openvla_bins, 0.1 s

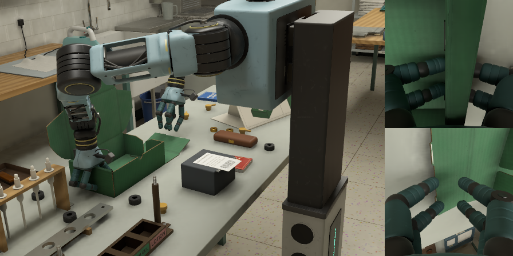R -81 -7 1693, -17 99 2, -49 -7 -87, 23, tips 19 -20 131, 19 20 131, -19 20 131, -19 -15 130. L -282 179 1401, 7 95 31, -52 30 -80, 3, tips 19 10 107, 19 -9 108, -19 -10 108, -19 10 108. Base. Camera 662, -4 -93 -36

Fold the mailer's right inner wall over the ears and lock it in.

126 133 126 128 128 128 54 128 128 128 128 128 128 128 128 128 128 128 128 128 128 128 128 128 128 0 128 128 128 128 128 128 128 128 128 128 128 128 128 128 128
